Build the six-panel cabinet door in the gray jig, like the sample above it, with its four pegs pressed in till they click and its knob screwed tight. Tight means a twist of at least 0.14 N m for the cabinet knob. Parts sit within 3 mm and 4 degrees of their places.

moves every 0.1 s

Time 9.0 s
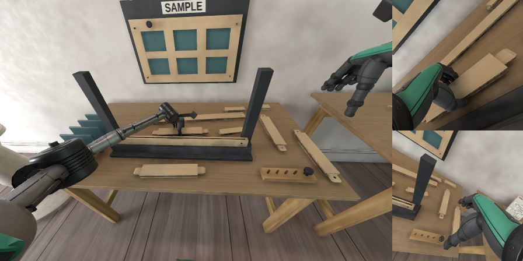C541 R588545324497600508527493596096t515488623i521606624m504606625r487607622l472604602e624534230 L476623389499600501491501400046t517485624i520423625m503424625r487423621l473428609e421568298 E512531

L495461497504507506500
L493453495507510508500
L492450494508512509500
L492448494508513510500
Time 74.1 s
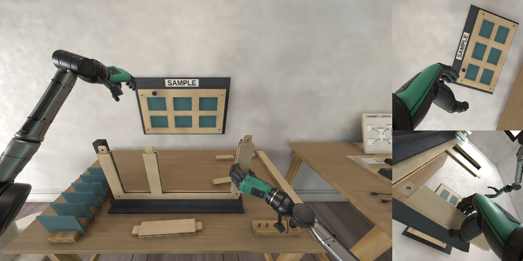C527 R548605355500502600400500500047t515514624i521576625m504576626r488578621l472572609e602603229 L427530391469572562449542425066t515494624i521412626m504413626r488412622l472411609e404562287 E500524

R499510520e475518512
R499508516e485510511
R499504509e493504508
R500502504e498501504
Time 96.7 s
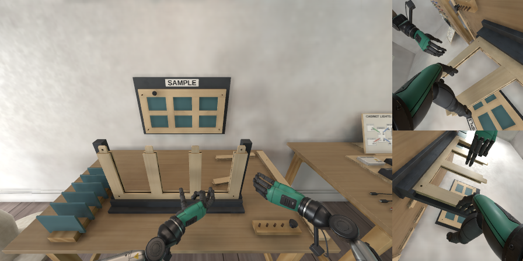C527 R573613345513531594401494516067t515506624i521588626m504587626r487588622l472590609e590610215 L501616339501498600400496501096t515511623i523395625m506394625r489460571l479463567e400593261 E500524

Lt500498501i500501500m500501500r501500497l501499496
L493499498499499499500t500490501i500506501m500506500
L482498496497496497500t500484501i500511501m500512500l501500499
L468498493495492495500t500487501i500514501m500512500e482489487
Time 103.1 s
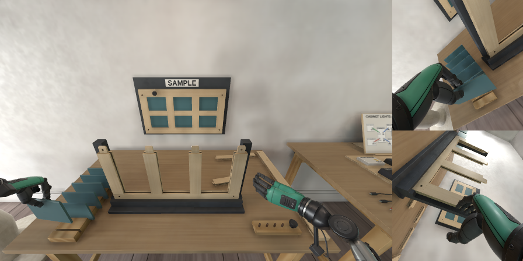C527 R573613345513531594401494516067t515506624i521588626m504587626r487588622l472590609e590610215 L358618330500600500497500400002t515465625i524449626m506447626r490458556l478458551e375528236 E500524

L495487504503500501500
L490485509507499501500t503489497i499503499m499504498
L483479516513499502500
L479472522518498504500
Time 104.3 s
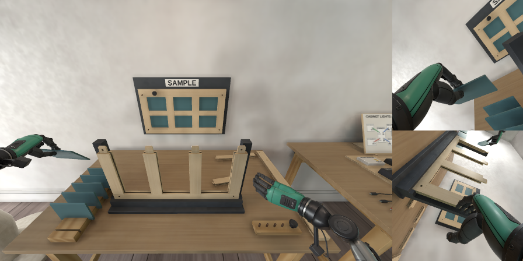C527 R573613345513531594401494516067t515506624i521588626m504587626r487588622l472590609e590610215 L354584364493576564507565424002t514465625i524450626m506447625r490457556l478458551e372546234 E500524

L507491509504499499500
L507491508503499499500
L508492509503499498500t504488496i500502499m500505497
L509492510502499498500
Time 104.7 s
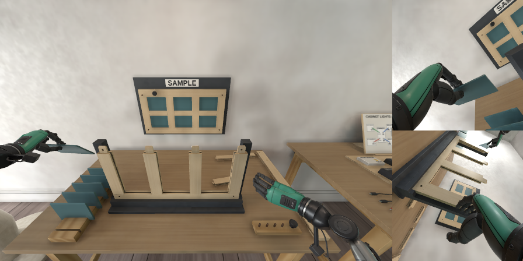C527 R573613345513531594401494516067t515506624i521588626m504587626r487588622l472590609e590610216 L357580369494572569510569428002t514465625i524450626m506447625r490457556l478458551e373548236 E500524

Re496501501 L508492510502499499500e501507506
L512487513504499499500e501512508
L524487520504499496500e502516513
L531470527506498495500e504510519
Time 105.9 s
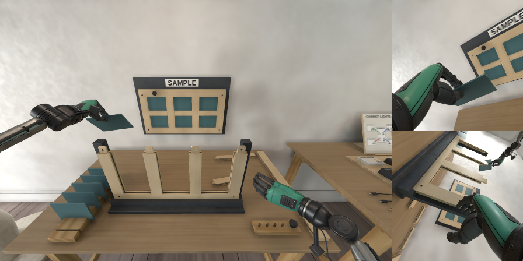C527 R573613345513531594401494516067t515506624i521588626m504587626r487588622l472590609e589610215 L401557390504576564521562425002t515465625i524450626m506447625r490457556l478458551e380555261 E500524

L550485492481506502500
L547485484478508503500e514483525
L540485474474508505500e514480522
L531485466473509506500e514479520
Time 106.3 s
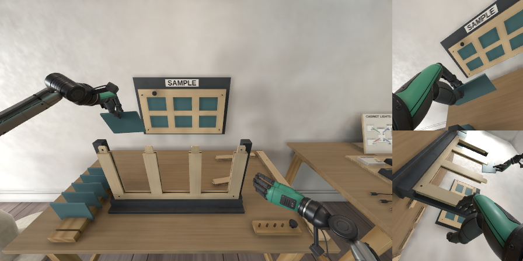C527 R573613345513531594401494516067t515506624i521588626m504587626r487588622l472590609e589610215 L421551383505593536510535407002t515465625i524449626m506447625r490457556l478458551e386549272 E500524

L522485462474509506500e513478517
L512485466477507504500
L504488474483505503500
L500494484490503501500
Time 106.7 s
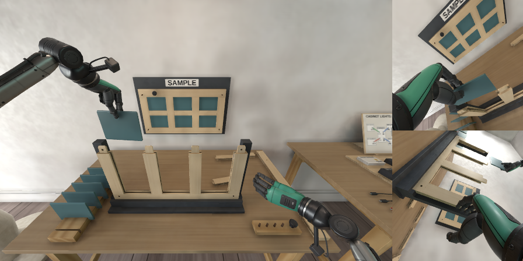C527 R573613345513531594401493516067t515506624i521588626m504587626r487588622l472590609e589610216 L427545367500600504497504400002t515465625i524450626m506447625r490457556l478458551e391541277 E500524

L499504493
L499512499499500500500
L499515501
L499511500
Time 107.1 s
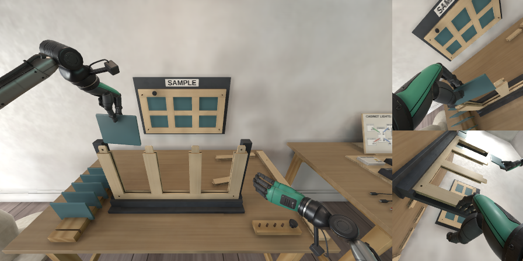C527 R573613345513531594401494516067t515506624i521588626m504587626r487588622l472590609e589610215 L427549365500600500496500400002t515465625i524449626m506447625r490457556l478458551e390542276 E500524

L500505500
hold
hold
L500500500
hold
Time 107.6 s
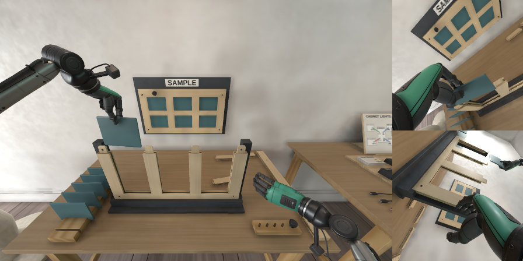C527 R573613345513531594401494516067t515506624i521588626m504587626r487588622l472590609e589610216 L427551365500600500496500400002t515465625i524449626m506447625r490457556l478458551e390543276 E500524

hold
L500499501501496500500
L500499502503493500500
L500499502503493500500
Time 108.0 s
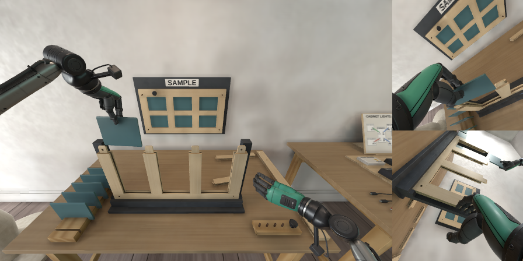C527 R573613345513531594401494516067t515506624i521588626m504587626r487588622l472590609e589610215 L427551366500600502502502400002t515465625i524449626m506447625r490457556l478458551e390543275 E500524

L500499502503493500500
L500499501502495500500
hold
hold
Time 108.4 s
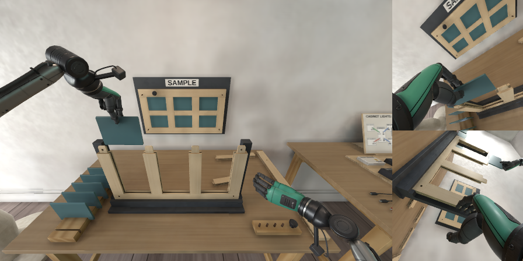C527 R573613345513531594401494516067t515506624i521588626m504587626r487588622l472590609e589610215 L427550367500600505509505401002t515465625i524449626m506447625r490457556l478458551e389543275 E500524

L500504499501500500500
L500509499501500499500
L500515500
L500519500
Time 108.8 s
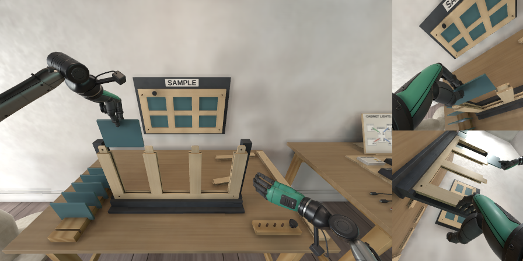C527 R573613345513531594401494516067t515506624i521588626m504587626r487588622l472590609e589610216 L427554367501600506509506401002t515465625i524449626m506447625r490457556l478458551e388545274 E500524

L500517500
L500512500
L500510499
L500508499
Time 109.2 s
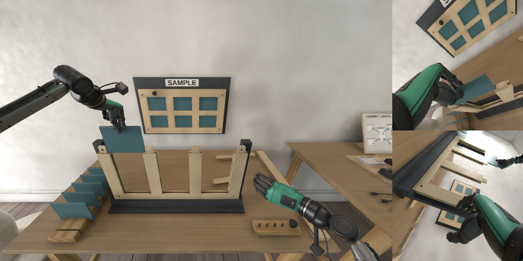C527 R573613345513531594401494516067t515506624i521588626m504587626r487588622l472590609e589610215 L427561366501600506509506401002t515465625i524449626m506447625r490457556l478458551e387547272 E500524

L500505500
L500504500m500503498
hold
hold
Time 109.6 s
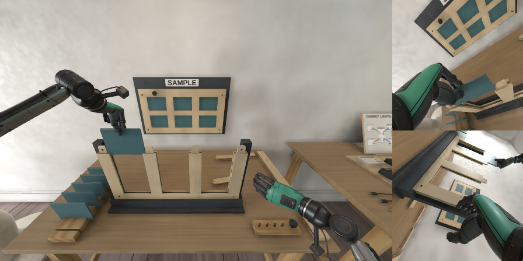C527 R573613345513531594401494516067t515506624i521588626m504587626r487588622l472590609e589610215 L427563366501600506509506401002t515465624i524449626m506447625r490457556l478458551e387548272 E500524

hold
L500509500
L500520500
L500530500e494506491
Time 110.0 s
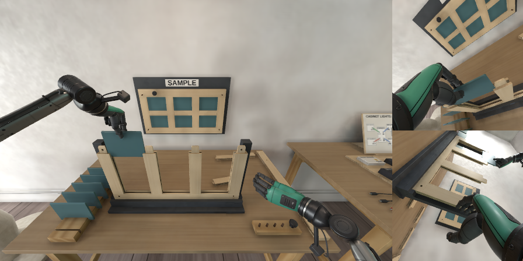C527 R573613345513531594401493516067t515506624i521588626m504587626r487588622l472590609e589610216 L427567367501600506509506401002t515465624i524449626m506447625r490457556l478458551e386550271 E500524

L500536500
L500539499
L500541499
L500540500501500500500
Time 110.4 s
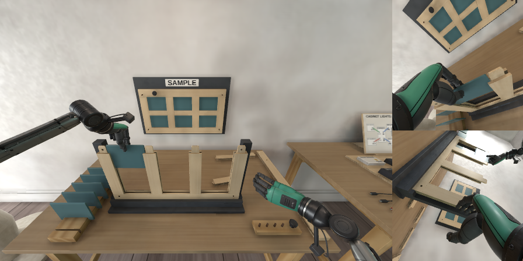C527 R573613345513531594401494516067t515506624i521588626m504587626r487588622l472590609e589610215 L427584366501600506509506401002t515465624i524449626m506447625r490457556l478458551e384554268 E500524

L500540500
L500540500
L500540500500499500500
L500540500
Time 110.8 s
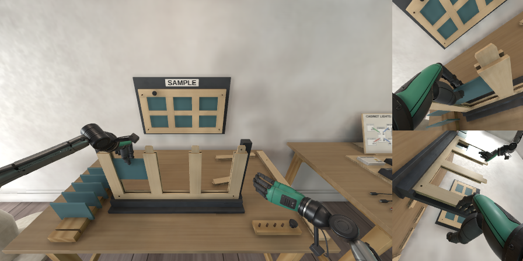C527 R573613345513531594401494516067t515506624i521588626m504587626r487588622l472590609e589610216 L427602366501600506509506401002t515465624i524449626m506447625r490457556l478458551e384559266 E500524

L499540500
L500535499e501507499
L500530499
L500522500
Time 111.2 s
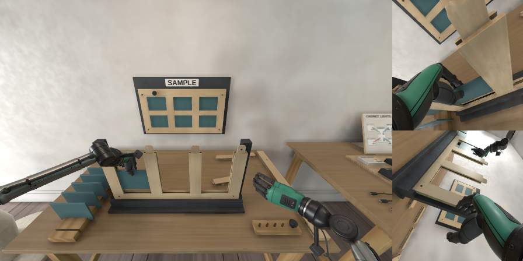C527 R573613345513531594401494516067t515506624i521588626m504587626r487588622l472590609e589610215 L427618366501600506509506401002t515465624i524449626m506447625r490457556l478458551e385563265 E500524

L500516500
L500512500
L500511499
L500507500
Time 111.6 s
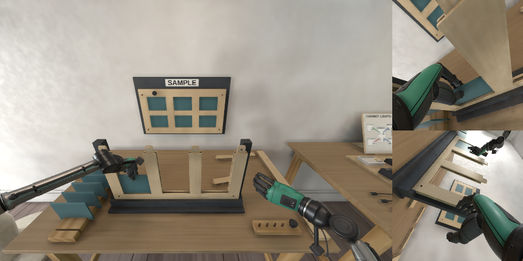C527 R573613345513531594401494516067t515506624i521588626m504587626r487588622l472590609e589610215 L427624366501600506509506401002t515465624i524449626m506447625r490457556l478458551e385565266 E500524

L500504500
hold
L500500500
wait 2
Lt501494499i500501500m500502500
Lt500499500i500499500m500501500
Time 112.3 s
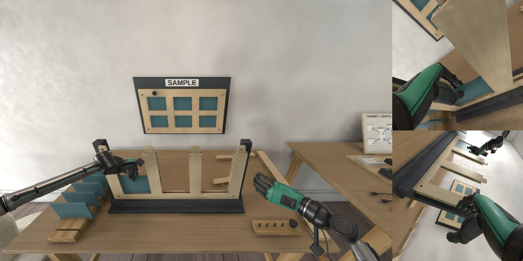C527 R573613345513531594401494516067t515506624i521588626m504587626r487588622l472590609e589610216 L427625366501600507509506401003t515466625i525449626m506447625r490457556l478458551e386566266 E500524

Lt500501500m500499500
Lt500501499i500498500m500498499
Lt500502500i500497501m500497500
Li501494501m500496500
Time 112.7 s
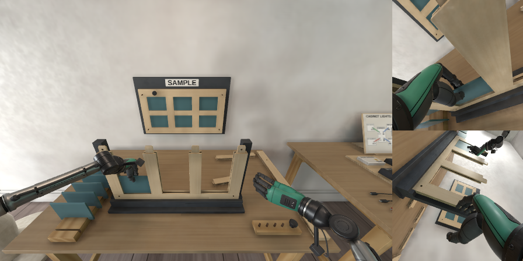C527 R573613345513531594401494516067t515506624i521588626m504587626r487588622l472590609e589610215 L427625366501600507509506401007t515469625i524449626m506444625r490457556l478458551e386566266 E500524

Lt501506499i500491499m500493500r500500503l500501503
Lt500504500i499492499r500501504
Lt500501500i500488500m500496501r500503504l501502506
Lt500497500i500494500m500498501r500502505
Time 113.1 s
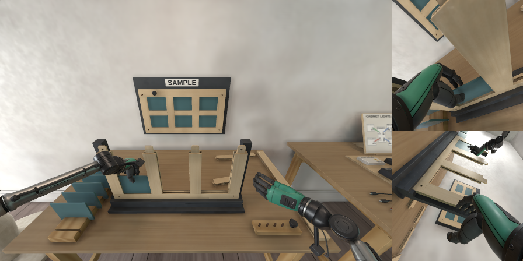C527 R573613345513531594401494516067t515506624i521588626m504587626r487588622l472590609e589610216 L427625366501600507509506401019t515472625i524437626m506438625r490460560l478460556e386566266 E500524

L500495500r500501505l500500503
L500487499l500500502
L500478495l500500502
L500472487r500500502
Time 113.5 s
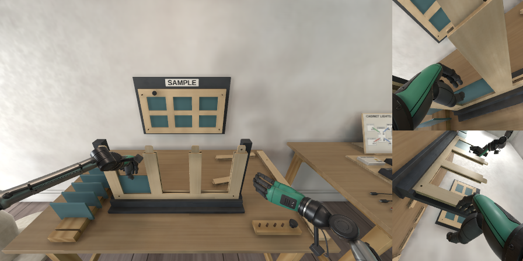C527 R573613345513531594401494516067t515506624i521588626m504587626r487588622l472590609e589610215 L427618365501600507510507401017t515469624i523437625m506437625r490460565l478461559e384564265 E500524

L499473474
L497480459
L489488452t500504500i500495500m500495500
L475495454499501500500
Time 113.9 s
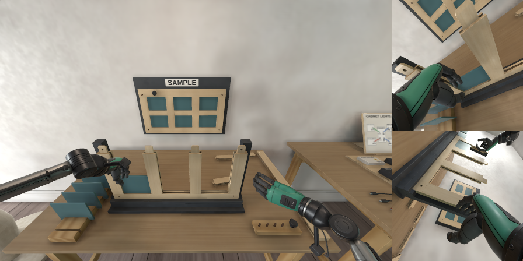C527 R573613345513531594401493516067t515506624i521588626m504587626r487588622l472590609e589610216 L424611348500600507509507401021t515471624i523435625m506435625r490460566l478460559e377557252 E500524

L465500460499502500500t500504500
L459502464i500499500
L457503465499502500500
L457503466499502500500
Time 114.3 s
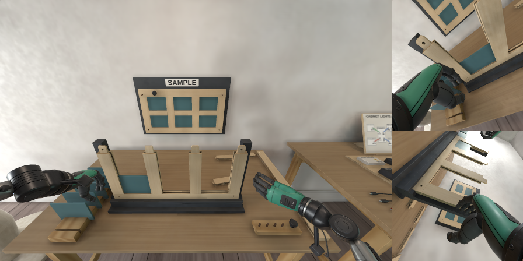C527 R573613345513531594401493516067t515506624i521588626m504587626r487588622l472590609e589610215 L406612332500600507507507400026t515474624i523433625m506432625r490460566l478460559e372545231 E500524

L457504473498502500500
L457507485497503500500
L456511501497504500500
L455516516497503500500
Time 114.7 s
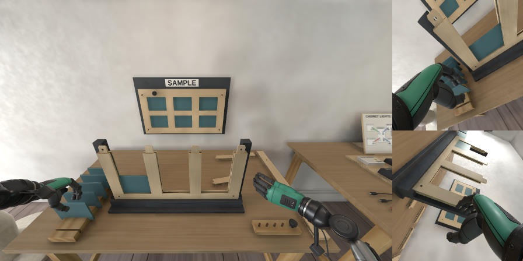C527 R573613345513531594401493516067t515506624i521588626m504587626r487588622l472590609e589610216 L387616328501600503502503400026t515474624i523433625m506432625r490460566l478460559e372538223 E500524

L456519525498502501500
L457520527499502501500
L458520525499502501500
L460520523500502501500
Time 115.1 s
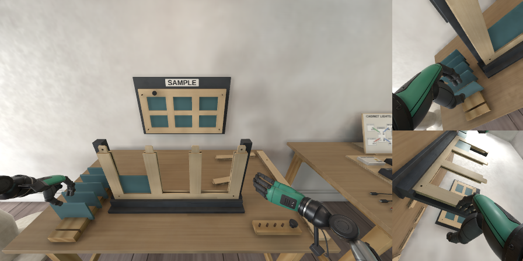C527 R573613345513531594401494516067t515506624i521588626m504587626r487588622l472590609e589610215 L368625339500600501499501400026t515474624i523433625m506432625r490460566l478460559e372547233 E500524

L466522520500502501500
L475525516
L485524510e505513519
L493518504
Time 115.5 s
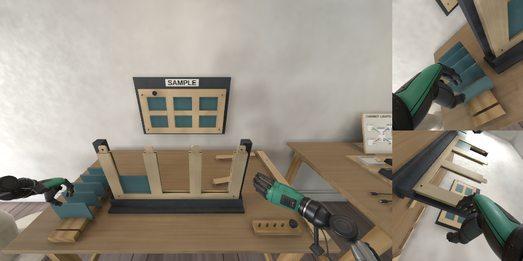C527 R573613345513531594401494516067t515506624i521588626m504587626r487588622l472590609e589610215 L358635344500600500497500400026t515474624i523433625m506432625r490460566l478460559e374556243 E500524

L498510501
hold
L501500500500501500500
hold
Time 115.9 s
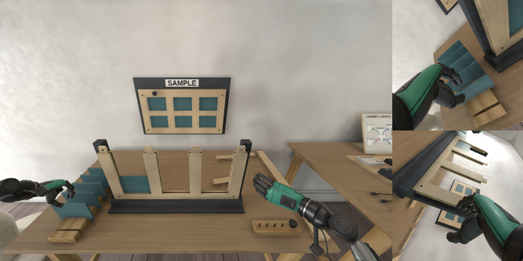C527 R573613345513531594401494516067t515506624i521588626m504587626r487588622l472590609e589610216 L358637345500600501497501400026t515474624i523433625m506432625r490460566l478460559e375557245 E500524

hold
hold
L501508500
L502517500499500500500t500497500i500503500m500503500
L502520500t500495500i500505500m500505500
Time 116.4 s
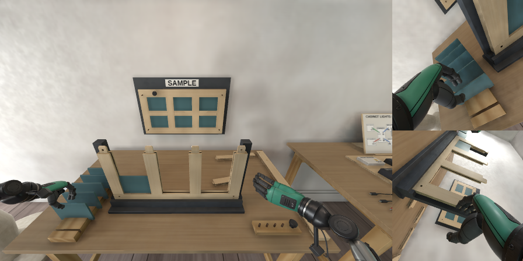C527 R573613345513531594401493516067t515506624i521588626m504587626r487588622l472590609e589610216 L359640345500600500497500400025t515473624i523433625m506433625r490460566l478460559e375558246 E500524

L501518501i500505500m500505500
L500511500t500496500i500506500m500505500
Lt500496500i500505500m500505500
Lt500496500i500506500m500505500
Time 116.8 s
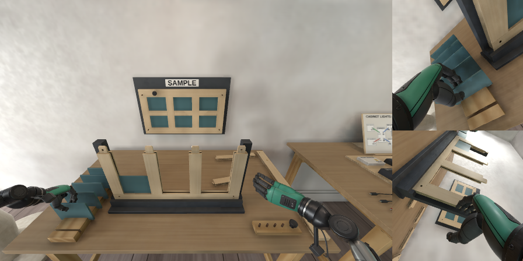C527 R573613345513531594401494516067t515506624i521588626m504587626r487588622l472590609e589610215 L359646345500600500497499400013t515468624i524440626m506440626r490460566l478460559e376561248 E500524

Lt500496500i500506500m500506500
Lt500496500i500506500m500506500
Lt500496500i500506500m500506500
Lt500499499i500502499m500501499
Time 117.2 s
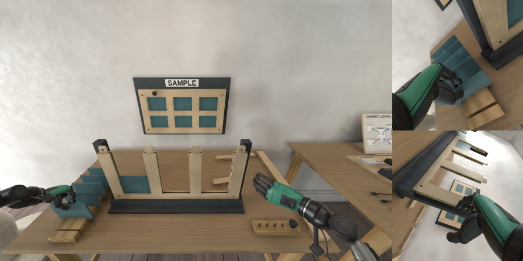C527 R573613345513531594401494516067t515506624i521588626m504587626r487588622l472590609e589610216 L359645345500600500497500400004t515465625i524446627m507446626r490460566l478460559e376561248 E500524

Lt500494498i499503498m500502498r500500499l501500499
Lt501490497i498504497m499503498r500500497l501500497
Lt501489497i499502498
L500499500t501489497i499505498m500504499r500500497
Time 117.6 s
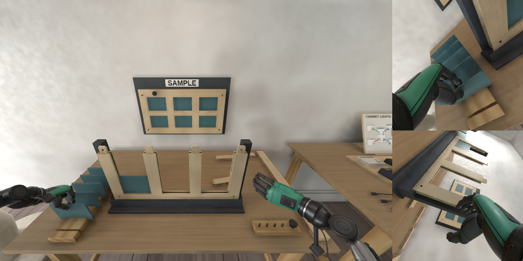C527 R573613345513531594401494516067t515506624i521588626m504587626r487588622l472590609e589610216 L359645345500600500497500400002t515464624i523446626m506447625r490460564l479460557e376561248 E500524

L500492500i499506498m500505498r500500497l500500498
L500484500l500500498
L501475499r500500497l500500498
L504469498r500500497l500499498
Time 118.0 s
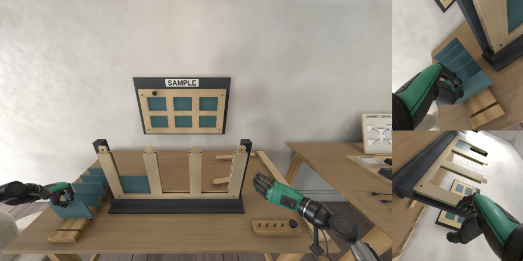C527 R573613345513531594401494516067t515506624i521588626m504587626r487588622l472590609e589610215 L359639344500600500497500400002t515464624i524447626m506447625r491460561l479460555e375558245 E500524

L510465492
L518463485500500501500r500499498l500499498
L523461479
L526459477
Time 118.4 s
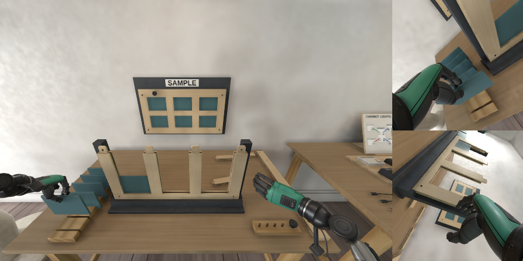C527 R573613345513531594401494516067t515506624i521588626m504587626r487588622l472590609e589610215 L366624339498600500497500400002t515464624i524447626m506447625r491460558l479459552e372548235 E500524

L527458477500501500500r499499499l500499499
L527459477500501501500
L528459479501500501500e502485472
L530459482i499505498r500499499e503489475
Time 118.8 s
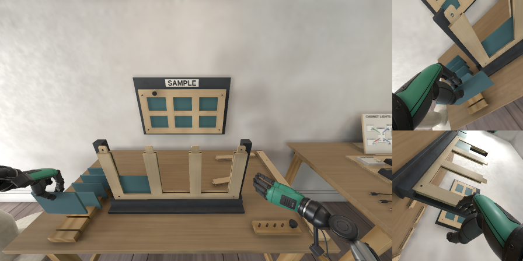C527 R573614345513531594401494516067t515506624i521588626m504587626r487588622l472590609e589610216 L377606329496600502496501400002t515464624i524447626m506447625r490459557l478458551e373539222 E500524

L532459486500500500500e503490482
L535462489
L537461495
L540463500
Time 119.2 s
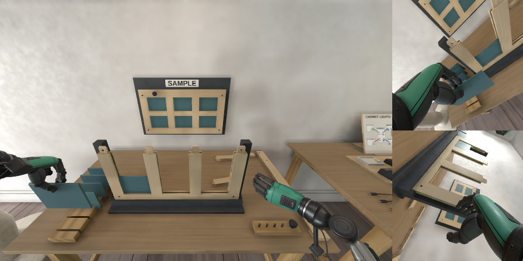C527 R573614345513531594401494516067t515506624i521588626m504587626r487588622l472590609e589610216 L392589325496600502497502400002t515464624i524447626m506447625r490458556l478458551e374536217 E500524

L542465505499500500500
L542467509
L542470513498500499500
L543472516
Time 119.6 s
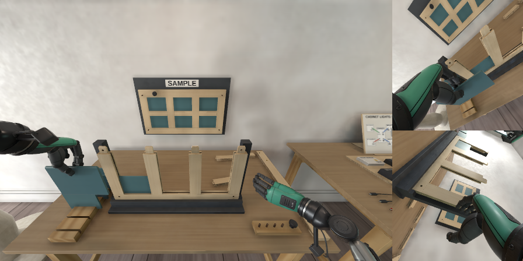C527 R573614345513531594401494516067t515506624i521588626m504587626r487588622l472590609e589610216 L408576327495600501497501400002t515464624i524447626m506447625r490458556l478458551e372541229 E500524

L543474519499499499500
L543476521499499499500
L543477522
L543477523499500499500
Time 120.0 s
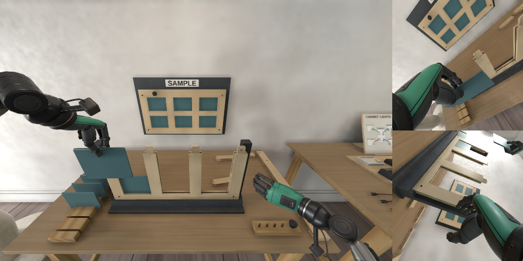C527 R573614345513531594401494516067t515506624i521588626m504587626r487588622l472590609e589610216 L429563337497600499498499400002t515464624i524447626m506447625r490458556l478458551e377550255 E500524

L543478524
L544479524499500499500e532496551
L544479524e534490545
L543480525e536488540
